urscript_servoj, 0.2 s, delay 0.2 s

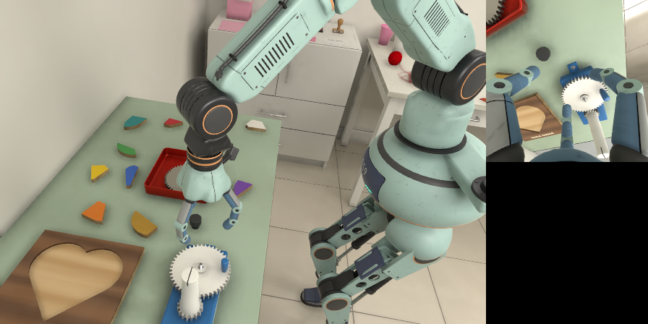R joints -27 41 84 -5 47 -87, 498 268 86, 1 1 -100, -47 89 0, 85, tips 0 -55 147, 41 24 146, -43 25 147. Torso joints 275. Base. Camera 470 730 606, -6 -78 -62, -100 1 9
servoj([-0.4767, 0.7211, 1.4643, -0.0821, 0.8274, -1.5270])
rq_move(102)
set_thumb([0.000, -0.055, 0.147])
set_index([0.041, 0.024, 0.146])
set_middle([-0.043, 0.025, 0.147])
set_torso([0.275])
set_base([0.000, 0.000, 0.0000])

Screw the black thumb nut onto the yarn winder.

servoj([-0.4071, 0.7096, 1.4940, -0.0763, 0.8016, -2.3825])
rq_move(161)
set_thumb([0.000, -0.040, 0.147])
set_index([0.025, 0.014, 0.146])
set_middle([-0.026, 0.015, 0.147])
